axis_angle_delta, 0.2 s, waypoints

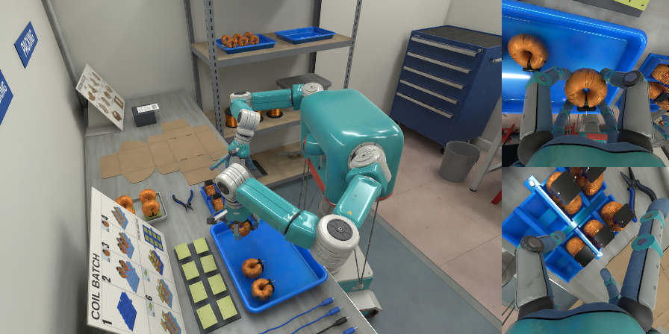R 448 -9 896, 34 16 -93, 36 -93 -3, 76, tips 0 -45 123, 94 0 111, 0 45 123, -96 0 109. L 452 291 900, -9 -15 -98, 94 -33 -3, 56, tips 0 36 123, 35 0 123, 0 -33 123, -34 0 123. Base. Camera 510 957 1604, -11 -81 -58, -99 15 -2

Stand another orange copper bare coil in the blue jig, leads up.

right position: 0.4 1.3 2.6; rotation: 0.31 -0.24 0.92 12.5; gripper: 7.7; thumb: 0.0 -0.1 0.0; index: 0.3 0.0 -0.3; middle: 0.0 0.0 0.0; ring: 0.0 0.0 0.0
left position: 0.0 -2.6 1.3; rotation: -0.53 0.38 0.76 13.9; gripper: 4.1; thumb: 0.0 -1.7 -0.5; index: -2.8 -0.1 -1.0; middle: -0.1 2.5 -1.0; ring: 2.7 -0.1 -1.0
base: 0.0 0.0 0.0
